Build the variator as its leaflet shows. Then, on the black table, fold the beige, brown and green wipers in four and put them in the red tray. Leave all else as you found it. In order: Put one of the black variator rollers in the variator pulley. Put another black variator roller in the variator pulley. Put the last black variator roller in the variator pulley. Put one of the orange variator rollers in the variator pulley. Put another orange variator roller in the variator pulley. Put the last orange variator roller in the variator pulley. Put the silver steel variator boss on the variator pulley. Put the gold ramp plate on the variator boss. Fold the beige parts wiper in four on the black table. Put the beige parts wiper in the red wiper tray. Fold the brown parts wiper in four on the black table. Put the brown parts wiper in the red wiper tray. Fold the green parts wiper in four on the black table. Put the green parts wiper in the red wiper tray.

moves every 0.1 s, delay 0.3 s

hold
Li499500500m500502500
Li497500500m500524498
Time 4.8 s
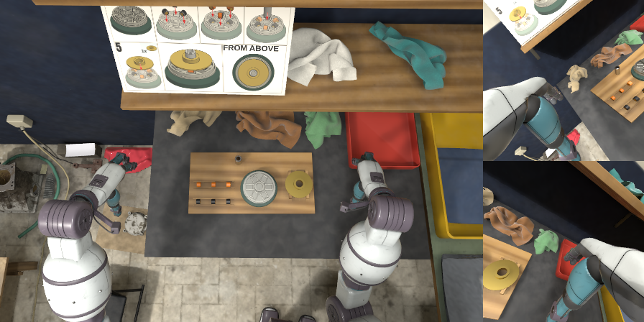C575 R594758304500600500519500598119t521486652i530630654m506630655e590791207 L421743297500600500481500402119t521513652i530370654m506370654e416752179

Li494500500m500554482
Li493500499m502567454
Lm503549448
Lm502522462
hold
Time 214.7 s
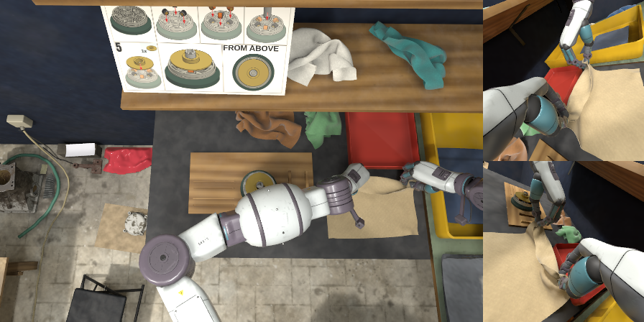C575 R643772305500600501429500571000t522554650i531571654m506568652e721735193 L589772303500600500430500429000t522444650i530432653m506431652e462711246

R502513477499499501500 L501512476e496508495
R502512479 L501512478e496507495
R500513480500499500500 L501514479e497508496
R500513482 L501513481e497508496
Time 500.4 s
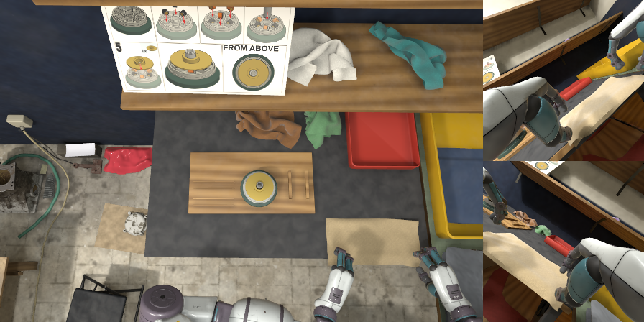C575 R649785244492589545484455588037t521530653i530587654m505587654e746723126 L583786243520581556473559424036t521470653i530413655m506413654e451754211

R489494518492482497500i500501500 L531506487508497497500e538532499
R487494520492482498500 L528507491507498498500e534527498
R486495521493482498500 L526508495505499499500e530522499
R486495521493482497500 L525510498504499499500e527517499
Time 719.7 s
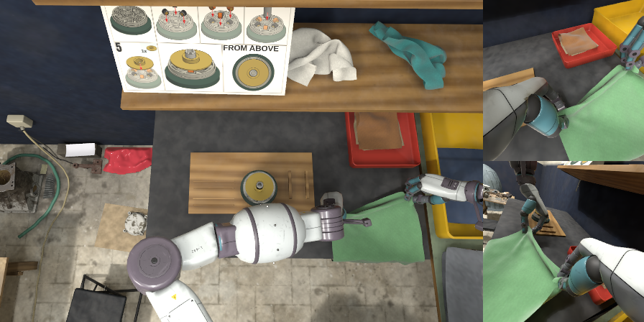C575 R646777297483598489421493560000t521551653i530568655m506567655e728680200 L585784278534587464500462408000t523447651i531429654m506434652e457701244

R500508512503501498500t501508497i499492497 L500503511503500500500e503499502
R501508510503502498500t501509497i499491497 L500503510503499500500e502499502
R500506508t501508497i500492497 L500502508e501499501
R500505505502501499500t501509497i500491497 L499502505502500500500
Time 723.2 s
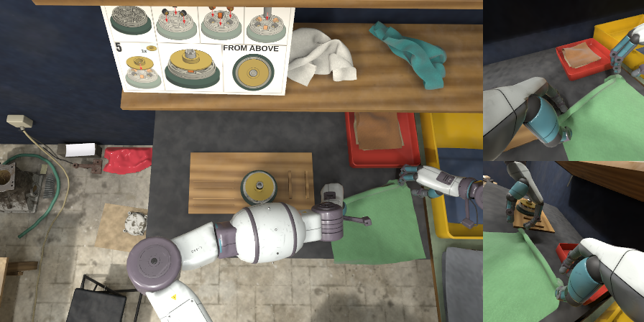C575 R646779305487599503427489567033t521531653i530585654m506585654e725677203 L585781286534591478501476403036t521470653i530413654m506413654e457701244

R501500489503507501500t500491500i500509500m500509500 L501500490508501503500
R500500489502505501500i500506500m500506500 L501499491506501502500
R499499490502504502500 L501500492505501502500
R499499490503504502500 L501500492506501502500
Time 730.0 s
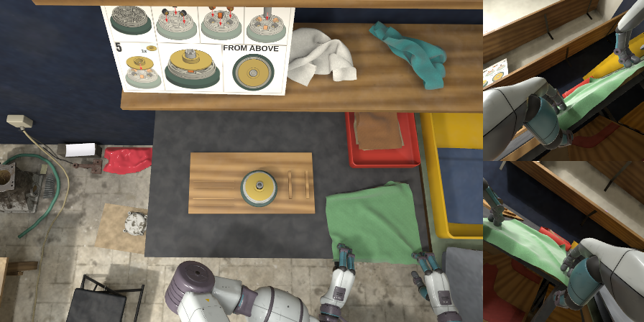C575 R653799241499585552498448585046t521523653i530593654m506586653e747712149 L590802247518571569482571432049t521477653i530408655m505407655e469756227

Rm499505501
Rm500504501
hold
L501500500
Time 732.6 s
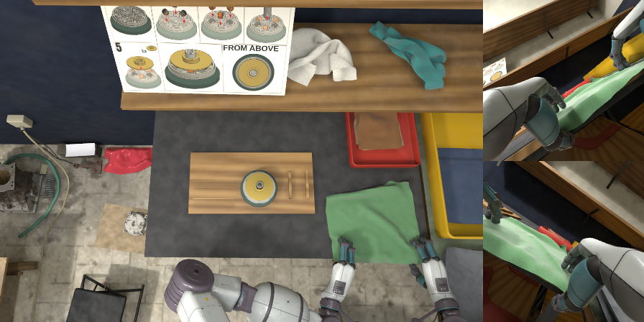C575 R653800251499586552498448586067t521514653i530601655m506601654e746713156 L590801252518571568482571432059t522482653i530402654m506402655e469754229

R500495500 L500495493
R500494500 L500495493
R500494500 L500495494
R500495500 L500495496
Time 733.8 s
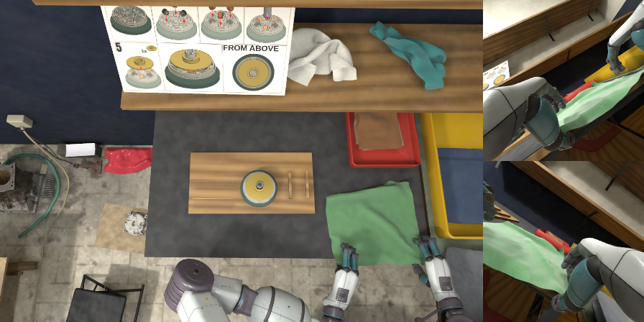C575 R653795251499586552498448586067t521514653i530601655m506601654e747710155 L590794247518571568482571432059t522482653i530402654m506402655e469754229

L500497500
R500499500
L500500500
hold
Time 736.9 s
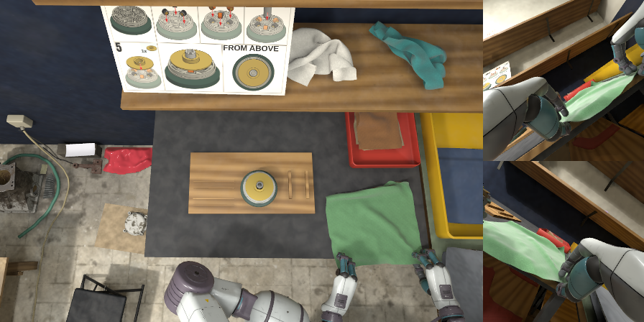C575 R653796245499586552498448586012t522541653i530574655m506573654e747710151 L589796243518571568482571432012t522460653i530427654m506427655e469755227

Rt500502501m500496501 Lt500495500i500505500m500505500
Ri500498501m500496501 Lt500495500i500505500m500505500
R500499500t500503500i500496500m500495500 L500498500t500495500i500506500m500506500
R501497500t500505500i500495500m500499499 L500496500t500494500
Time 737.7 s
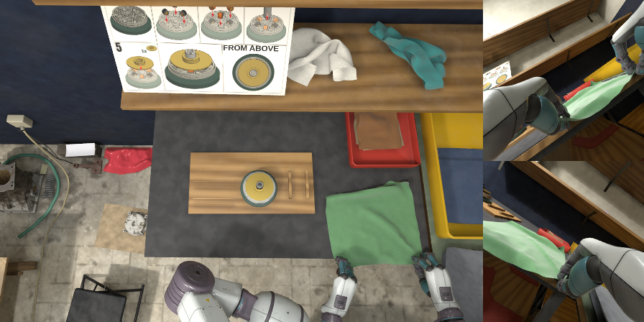C575 R653796244499585552498448585000t522548653i530567655m506567655e747710150 L589796242518571568482571432000t521453655i530435656m506438655e469755227

R500492500t501517494i499487495m500495498 L500492500
R501494500t502524490i499482493m501492497 L500494500e501497504
R501496501 L500496500
R500497501 L500497500i495514494
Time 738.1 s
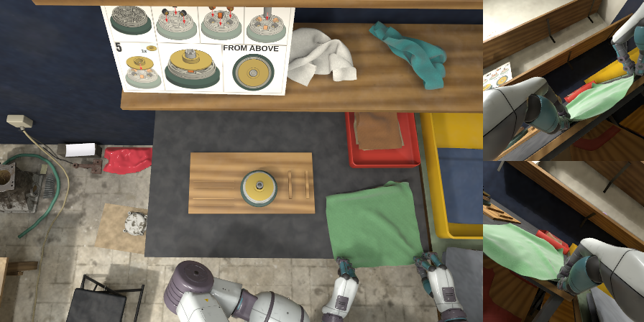C575 R653793244499586552498448586000t521550654i530566656m506568654e748709149 L589792242518571568482571431000t521452654i531437655m505440654e468755228

Rt503521492e500497503
hold
hold
hold
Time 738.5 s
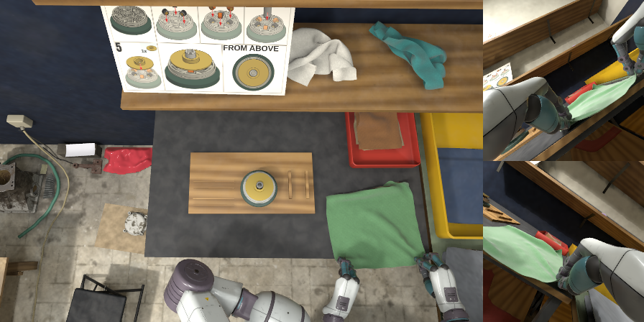C575 R653791244499586552498448586000t521553653i532564655m506564653e748708148 L589790242518571568482571432000t521452655i534439654m506440654e468754229

hold
R500498502499501501500 L500498504498499499500
R499495506497500502500 L499495509495498498500
R499490512495500503500 L498490515491497496500
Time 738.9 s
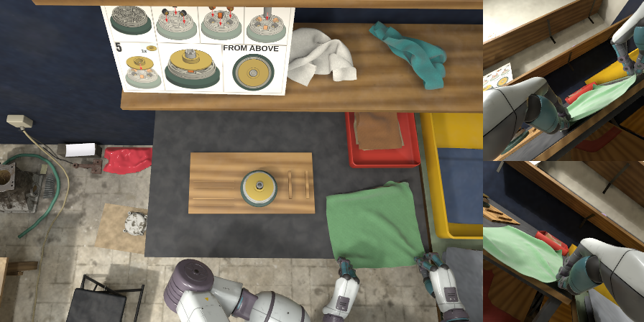C575 R653791244499586552498448586000t521553653i532564655m506564653e748708149 L589790242518571568482571432000t520452654i532439654m506440654e468754229

R499487516493500503500 L497487519489497495500
R499485518493500504500 L497485522488496494500e490482506
R498484520493499504500 L497484523487496494500e490480508
R498483522492499503500 L496483525487497494500e486476506
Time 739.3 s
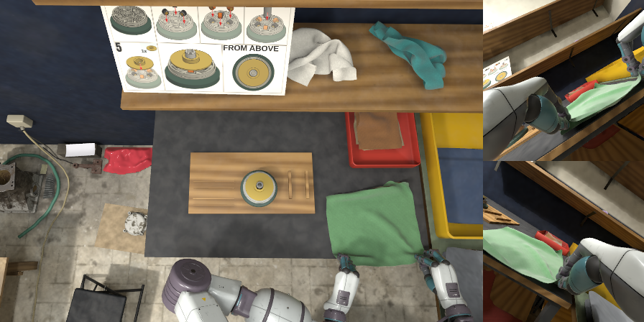C575 R653788247496588548500452588000t521553653i532564655m506564653e748706149 L588788246519576563487565425000t520452654i531439654m506440654e467752229

R498482525491499503500 L496482526487499493500e481474503
R498480527491499503500 L495479527488500492500e478470501
R498480527491498503500 L495479527488500492500e478470501
R498477526492498503500 L495477526488500493500m500507496
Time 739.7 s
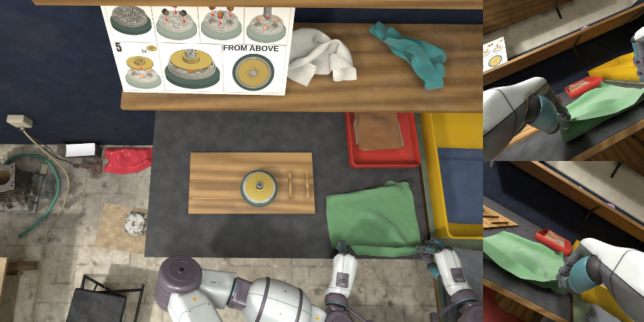C575 R652781256491593536501463593000t521553653i532564655m506564653e748699155 L587781256524584548496550414000t520452654i531439654m506440654e460741232

R498476523491499503500 L495477524487500494500
R498474521491500502500e495474519 L496474522487500496500
R498471520491500500500e494469521 L496471520487500498500
R497469519491500499500 L497468519486500499500
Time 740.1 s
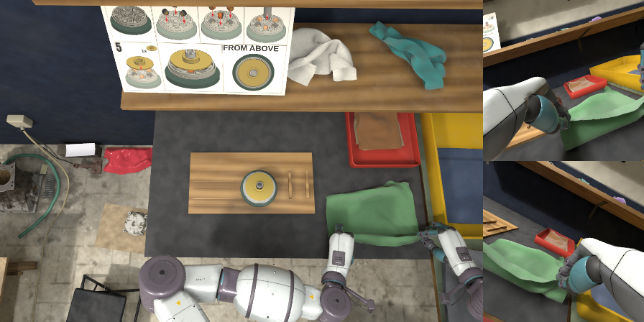C575 R651774265487596526500473596000t521553653i532564655m506564653e747693160 L586774265532588535500537407000t520452654i531439654m506440654e455733232

R497469517491500500500 L497468518486500500500e496468509
R497466515491500500500 L498465517486500500500e497466509
R499466513491500500500 L498465514486500500500
R499467509491500499500 L498467510486500500500
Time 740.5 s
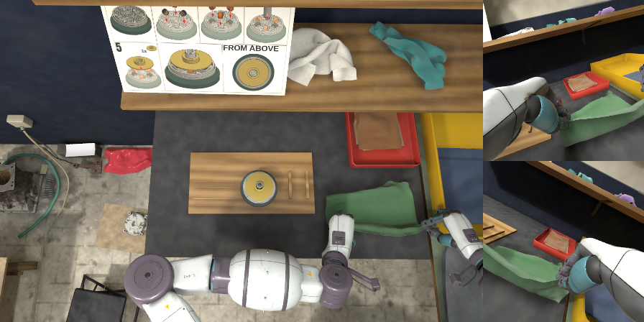C575 R650763272486598514500486599000t521553653i533564655m506565653e745682168 L585763272534592518501519402000t520451654i531439654m505440654e451721234

R499465506491500500500 L498465507486501500500
R500464502491500500500e493475505 L499464502487501500500
R500463498491500500500e494474502 L499462499488500500500
R500461495491500499500 L500461494488500500500e505476508
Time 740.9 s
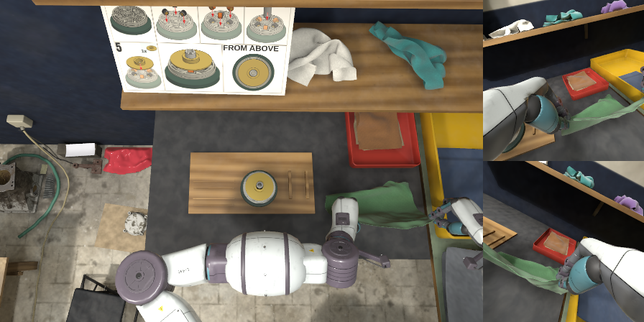C575 R649749276486599502500498600000t521553653i533564655m506565653e742672173 L584749276535594500501500400000t520451654i531439654m505440654e450710237

R500461492491500500500 L499461493488500500500
R499462491491500500500 L500462491488500500500
R500467489491500500500 L499467490488500501500
R500474488490500499500 L500473488488500501500
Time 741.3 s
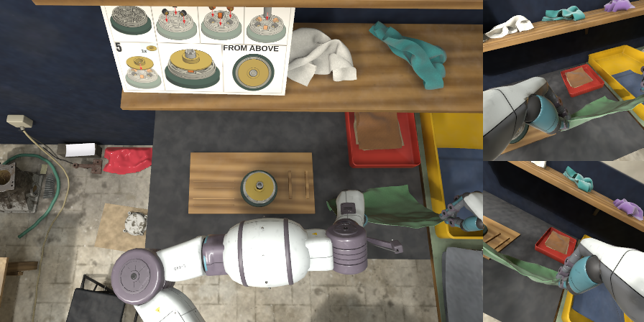C575 R649732274486598489500511599000t521554653i533564655m506565653e739660174 L584732274535592482501481402000t520451654i531439654m505440654e452699240

R499480487490500499500 L499481487487500500500
R499488484491500500500 L499489484486501500500
R500492481492500500500e500493496 L499494481486501500500e502495502
R501495475492500500500e502494491 L500495477486500500500
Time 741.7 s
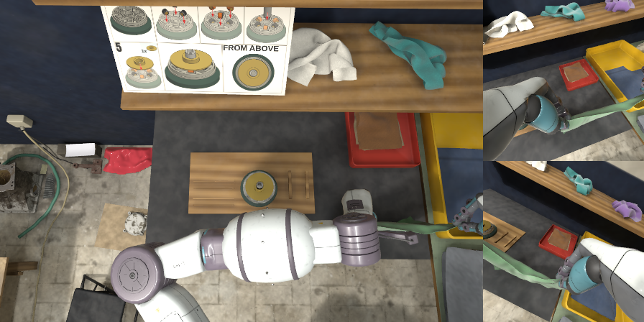C575 R649722269486596478500522597000t521554653i533564655m506565653e738656174 L583721269535589470501467406000t520451654i531439654m505440654e454694242

R501495471492500500500 L501496473486500500500
R500498469492500500500 L500498470486500500500
R500498470492499500500 L501500470486500501500
R500501473492500499500 L500502473487500501500
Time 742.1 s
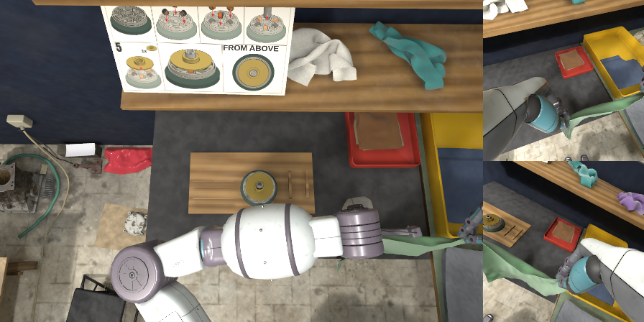C575 R648718259485593466500534594000t521554653i533564655m506565653e739653171 L583718259535580451500448415000t520451654i531439654m505440654e454693243

R500503476492500499500 L501504476489501500500
R500506478492500500500e502500495 L500507478490501500500
R500507479493500500500e502499494 L500509479491500500500
R500507482495500500500 L500508483493500500500
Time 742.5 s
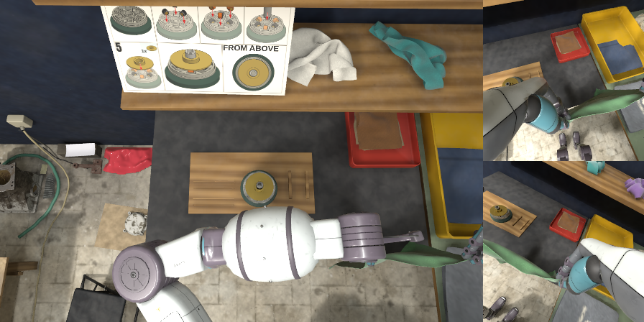C575 R648718248486590458500542591000t521554653i533564655m506565653e740654167 L583717248535572440501435424000t520451654i531439654m505440654e455694243

R500506487496500500500 L500507487495500500500
R500505493497500500500 L500505493497500500500
R500503496 L500504496498500500500
hold
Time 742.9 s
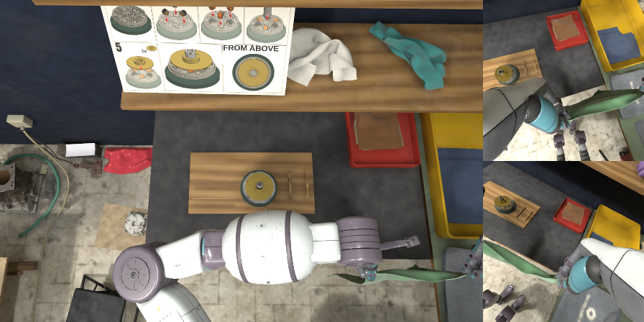C575 R648720239486586451500550587000t521554653i533564655m506565653e741655165 L583720239535564432500427431000t520451654i531439654m505440654e454697242

hold
R500500500
hold
hold
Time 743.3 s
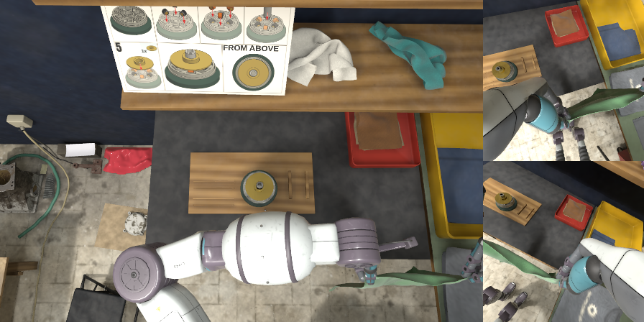C575 R648721238486585450500551586000t521554653i533564655m506565653e741655165 L583721238535563431500426433000t520451654i531439654m505440654e454697242

hold
hold
hold
hold
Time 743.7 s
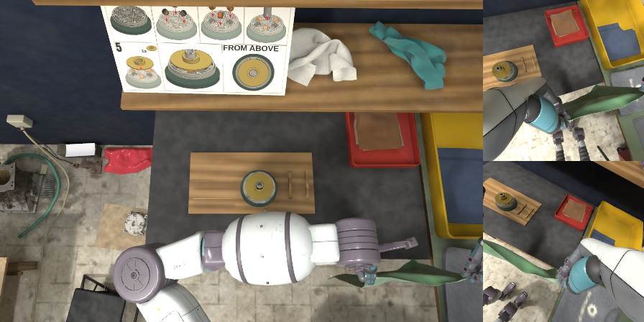C575 R648721238486585450500551586000t521554653i533564655m506565653e741655165 L583721238535563431500426433000t520451654i531439654m505440654e454697242

hold
hold
hold
hold
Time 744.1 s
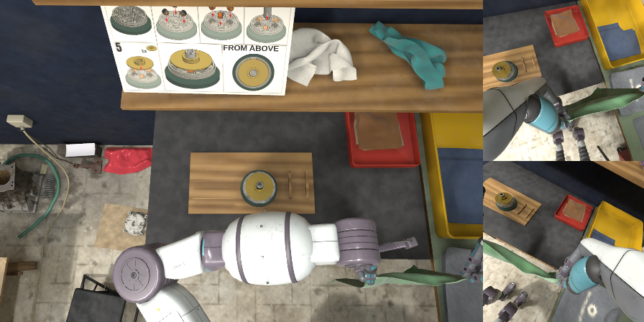C575 R648721238486585450500551586000t521554653i533564655m506565653e741655165 L583721238535563431500426433000t520451654i531439654m505440654e454697242

hold
hold
hold
hold
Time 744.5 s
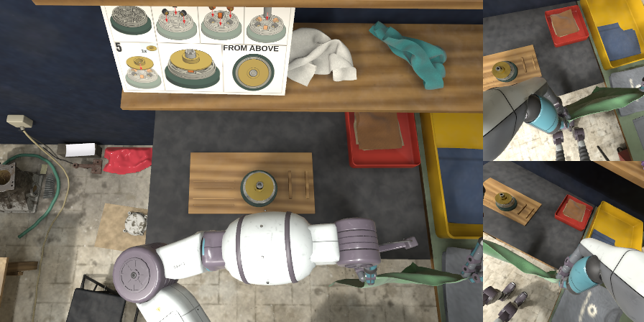C575 R648721238486585450500551586000t521554653i533564655m506565653e741655165 L583721238535563431500426433000t520451654i531439654m505440654e454697242

hold
hold
hold
hold
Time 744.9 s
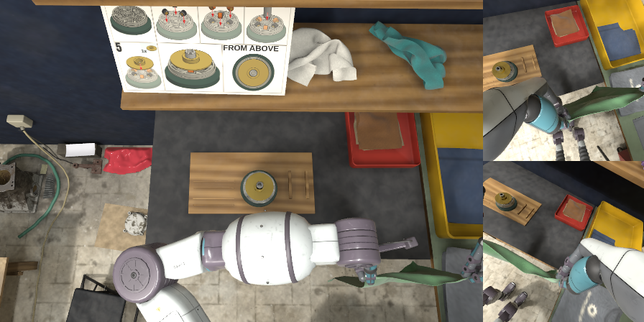C575 R648721238486585450500551586000t521554653i533564655m506565653e741655165 L583721238535563431500426433000t520451654i531439654m505440654e454697242

hold
hold
hold
hold
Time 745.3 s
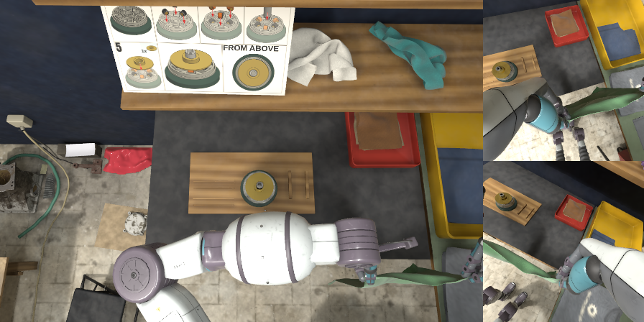C575 R648721238486585450500551586000t521554653i533564655m506565653e741655165 L583721238535563431500426433000t520451654i531439654m505440654e454697242

hold
hold
hold
hold
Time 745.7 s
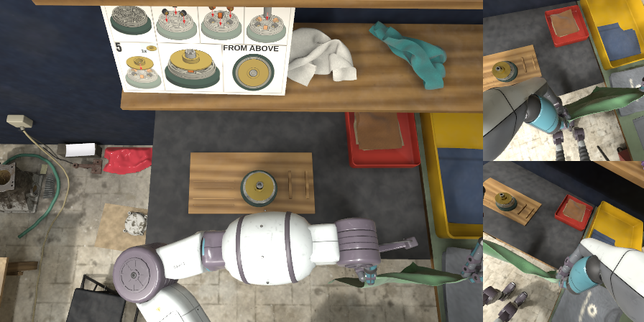C575 R648721238486585450500551586000t521554653i533564655m506565653e741655165 L583721238535563431500426433000t520451654i531439654m505440654e454697242

R500504498499500500500 L500504498499500500500
R500509496 L500509495498500500500
R500516493 L500516493
R500520493499500500500 L500520493498500500500e497506496
R500524494 L500524495
R500525497 L500525498
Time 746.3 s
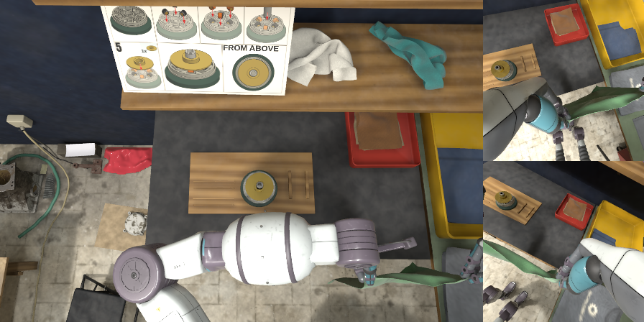C575 R648723238486585449500552586000t521554653i533564655m506565653e742656165 L583723238535562430500425434000t520451654i531439654m505440654e454698242

R500528499 L500528500
R500529501e500509505 L500529501501500500500
R500530501500500500500e499506506 L500529501502500500500
R500529501 L499529501502500500500
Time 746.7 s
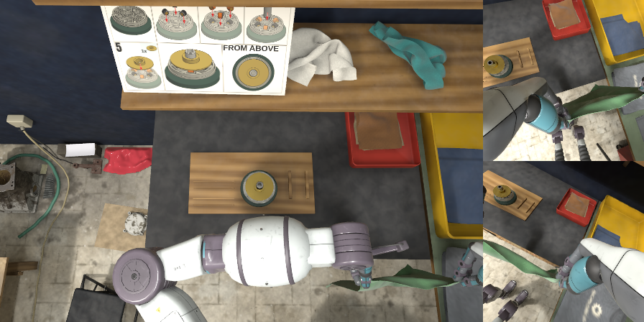C575 R648732235486584448500553585000t521554653i533564655m506565653e743660165 L583732235535561429500424435000t520451654i531439654m505440655e452702240

R500526504501500500500 L500526503503500500500
R500525507502500500500 L500524506505500500500
R500522514503500500500 L500522513506500500500
R500522519503500500500 L500522519506499500500
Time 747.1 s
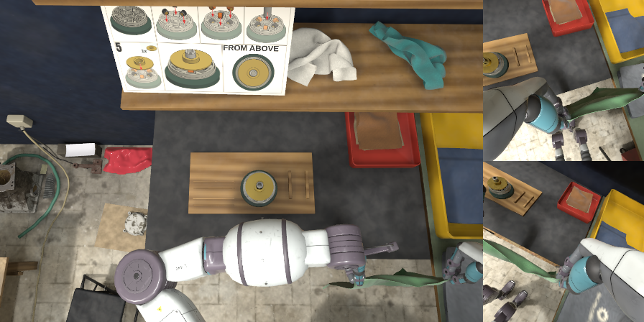C575 R648743236486584448500553585000t521554653i533564655m506565653e743663167 L583743236535562430500425434000t520451654i531439654m505440655e451707238

R500521525503500500500e494503518 L500521525506499500500e501503500
R500519529503500500500 L499519529506499500500
R500516529504500500500 L499516529507500500500
R500515528504500500500 L500514528507500500500
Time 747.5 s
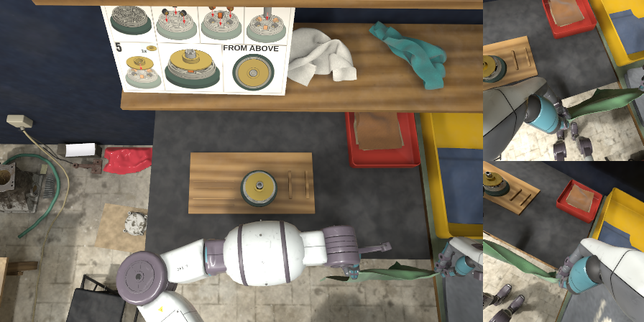C575 R648753241486585450500551586000t521554653i533564655m506565653e742666172 L583753241535567434500430429000t520451654i531439654m505440654e451711237

R500512527504500500500 L500511527507500500500
R500511528503500500500e492500517 L500510527508500500500
R500509529504500500500 L500508528508499500500
R500508530504501500500 L500508529508499500500
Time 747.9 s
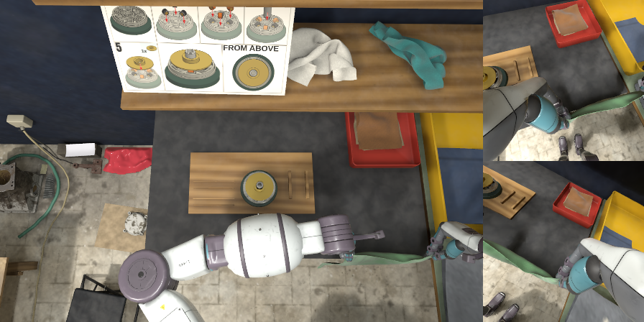C575 R648760252486587453499547588000t521554653i533564655m506565653e739668179 L583760252535572440500436423000t520451654i531439654m505440654e452712238

R500508529504501500500 L499508529508499500500e503499502
R500508529503500500500 L500508528508500500500
R500508529503500500500 L500507528507500500500
R500509529504500500500 L500508528506500500500
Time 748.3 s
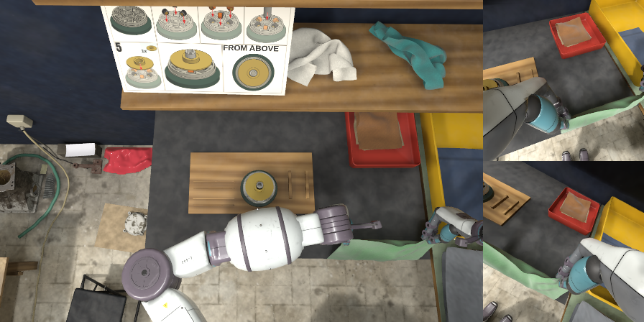C575 R648764266486589458500543590000t521554653i533564655m506565653e734670188 L583764266535578448500445417000t520451654i531439654m505440654e453713239

R500508529504500500500e490503516 L500508529506500500500
R500508528503500500500e489501516 L500508528505499500500e504502503
R500508527503500500500 L499508527505499500500e504501502
R500507526504500500500 L499507526505499500500e504500502
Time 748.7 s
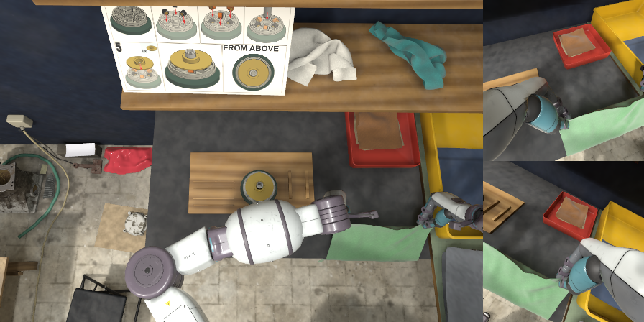C575 R648767276486591461499540592000t521554653i533564655m506565653e731671193 L583767276534582455500452412000t520451654i531439654m505440654e454714239

R500509524 L500510523505500500500e504503502
R500509523503501500500 L500509522505500500500
R500508522 L500507522
R500509520 L500508520502500500500
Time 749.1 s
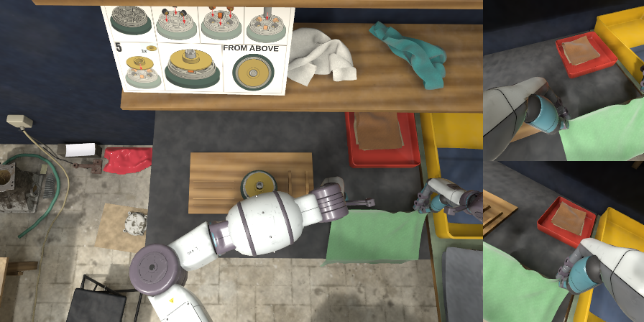C575 R648770287486592464499536593000t520554653i533564655m506565653e727672199 L583770287534585460501457410000t520451654i531439654m505440654e457715241

R500508520 L500508520502500500500
R500508519 L500508519503500500500
R500507519 L499507518
R499507517 L500507517502499500500
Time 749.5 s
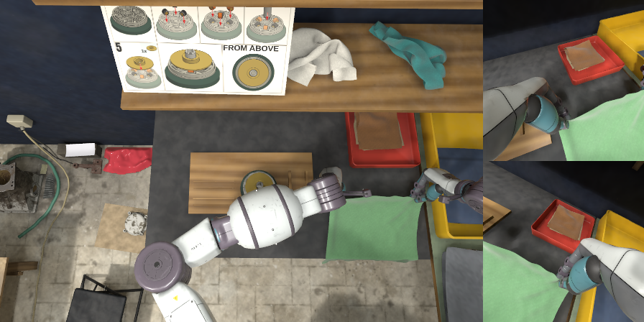C575 R648774296485593466500534594000t520554653i533564655m506565653e723675205 L583774296534587464500461408000t520451654i531439654m505440654e459716242

R500507516e491503510 L500507515
R501507515 L500507514502500500500
R500505512 L500506511
R499504508 L500504508
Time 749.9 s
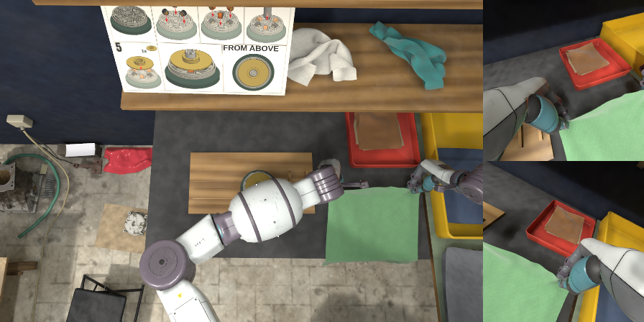C575 R648777304485593466500534594000t520554653i533564655m506565653e720678209 L583777304534588466500464407000t520451654i531439654m505440654e461718243

R500502505 L500502505e500498501
R500502502 L500501503501499500500e499497501
hold
hold
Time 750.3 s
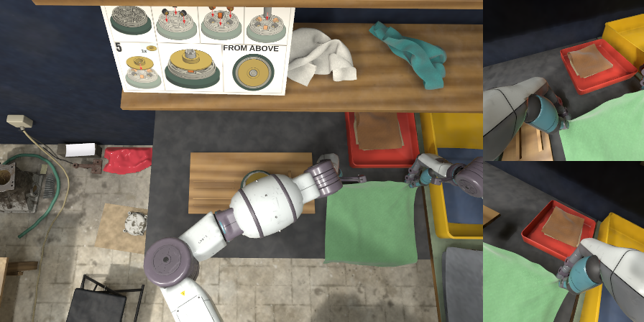C575 R648779309485593466500534594000t520554653i533564655m506565653e717680213 L583779309534588467500465406000t520451654i531439654m505440654e463719244

hold
hold
hold
hold
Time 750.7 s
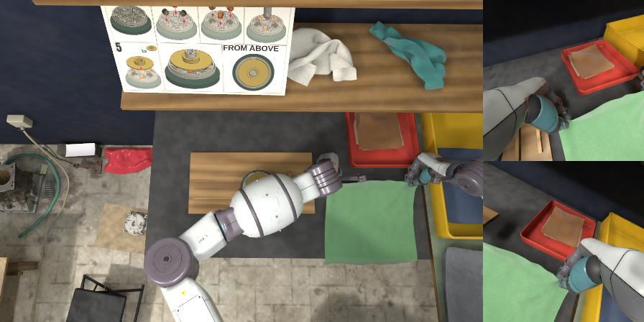C575 R648780310485593466500534594000t520554653i533564655m506565653e716680213 L583780309534588468501466406000t520451654i531439654m505440654e463718245

hold
hold
hold
hold
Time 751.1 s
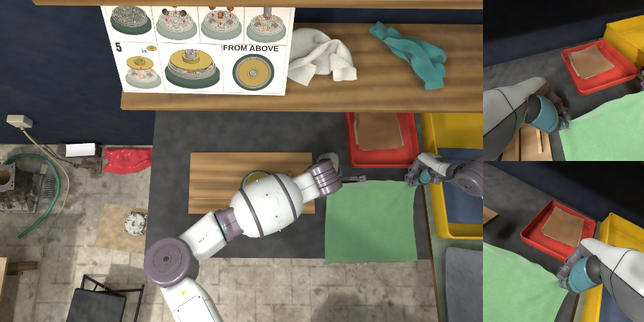C575 R648780310485593466500534594000t520554653i533564655m506565653e716680213 L583780309534588468501466406000t520451654i531439654m505440654e463718244

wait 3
R500499495501500500500 L500499495501500500500
R500499488502500500500 L500499489502500500500
R500498479504500499500e514493484 L499498481504500500500
R500498473505500500500e517491480 L499498476505500500500
R499497470505500500500 L499497473505501500500
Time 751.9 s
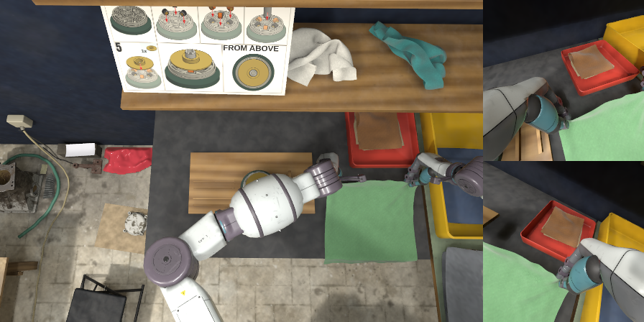C575 R648780309485593467500534594000t520554653i533564655m506565653e717680213 L583780309534588468501466406000t520451654i531439654m505440654e463718244

R499500470505500500500 L499500472505501500500
R499500471507500500500 L499500472508500500500
R499501470510500500500 L499501471510500500500
R500501469511500500500e521503471 L499501470511500500500
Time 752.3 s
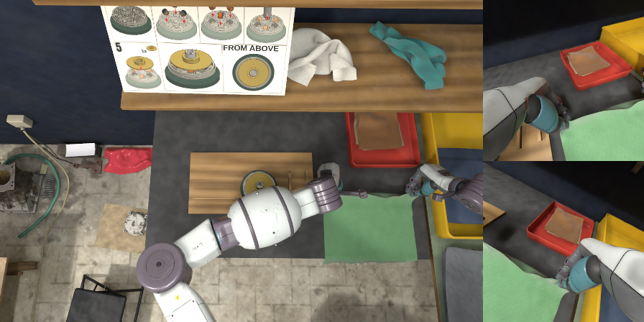C575 R648779300486595473500528596000t520554653i533564655m506565653e723677205 L583779300534590474501472404000t520451654i531439654m505440654e458718241

R499501468511500500500 L500502470511500500500e489505489
R499502469511500501500 L500504470511500500500
R499502470511499501500 L499502473511500500500
R499505470510499500500 L500505472511502502500
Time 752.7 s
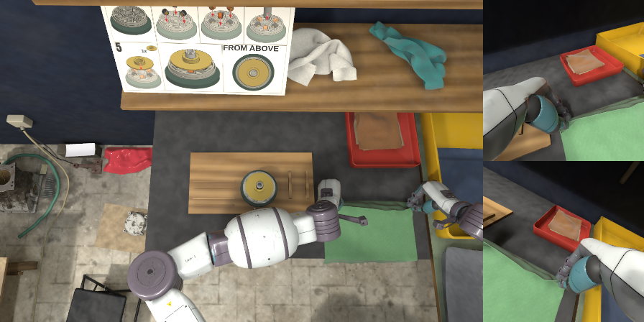C575 R648779287486598487500513599000t520554653i532563655m506565653e733679192 L582779288534593488501487401000t520451654i531440654m505440654e452721235

R499504471510499498500 L500504473511503504500
R498506471509499498500 L500505473511504506500e501508497
R499506471509499497500 L500505474511505506500e502508498
R499507471509498497500e509514476 L501507475511505507500e503510499
